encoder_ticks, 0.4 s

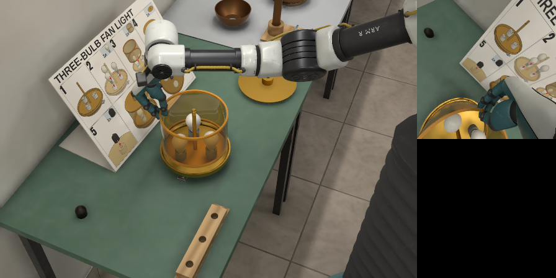R joints 33 38 55 25 -83 24, 455 -571 150, -30 28 -91, 64 -64 -41, 0, tips 15 37 124, 25 51 126, 6 53 125, -10 43 56, -22 41 51. Torso joints 439. Base. Camera 731 347 1115, -27 -61 -75, -91 41 -1
2425,2481,2679,2333,1105,2322,0,15,37,124,25,51,126,6,53,125,-10,43,56,-22,41,51,439,0,0,2048

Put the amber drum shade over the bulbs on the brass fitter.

2440,2464,2623,2314,1140,2306,0,18,52,119,21,41,121,6,48,122,-10,42,56,-21,41,52,439,0,0,2048
